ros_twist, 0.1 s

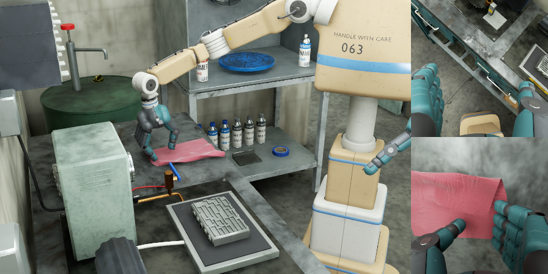R 297 -690 33, -10 11 -99, 70 -70 -15, 56, tips 0 -42 181, 43 39 184, 14 39 184, -14 39 184, -43 39 184. L 595 176 248, 53 -21 -82, -6 -98 21, 156, tips 0 97 180, 43 -93 183, 14 -93 183, -14 -93 183, -43 -93 183. Camera 1656 127 837, -82 -38 -44, -41 91 -2

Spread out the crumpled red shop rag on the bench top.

right_twist: {linear: {x: 0.014, y: -0.012, z: -0.002}, angular: {x: 0.00, y: 0.00, z: 0.00}}
right_gripper: {position: 0.057}
right_thumb: {thumb_x: 0.000, thumb_y: 0.000, thumb_z: 0.000}
right_index: {index_x: 0.000, index_y: 0.000, index_z: 0.000}
right_middle: {middle_x: 0.000, middle_y: 0.000, middle_z: 0.000}
right_ring: {ring_x: 0.000, ring_y: 0.000, ring_z: 0.000}
right_little: {little_x: 0.000, little_y: 0.000, little_z: 0.000}
left_twist: {linear: {x: 0.007, y: -0.002, z: -0.004}, angular: {x: 0.00, y: 0.00, z: 0.00}}
left_gripper: {position: 0.156}
left_thumb: {thumb_x: 0.000, thumb_y: 0.000, thumb_z: 0.000}
left_index: {index_x: 0.000, index_y: 0.000, index_z: 0.000}
left_middle: {middle_x: 0.000, middle_y: 0.000, middle_z: 0.000}
left_ring: {ring_x: 0.000, ring_y: 0.000, ring_z: 0.000}
left_little: {little_x: 0.000, little_y: 0.000, little_z: 0.000}
